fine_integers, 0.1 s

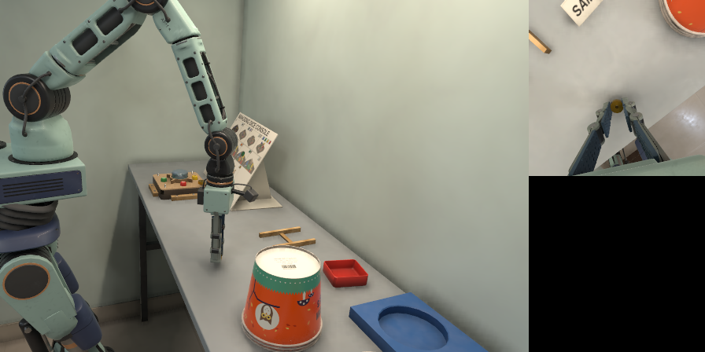R 356 -288 39, 0 0 -100, -63 -77 0, 24. Base. Camera -119 -1076 543, 58 75 -31, 80 -59 7
35620,-28826,3944,29566,-10577,3,2431,0,0,0

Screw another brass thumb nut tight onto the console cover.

36230,-25393,6224,30953,-5324,13,1861,-1,4,1
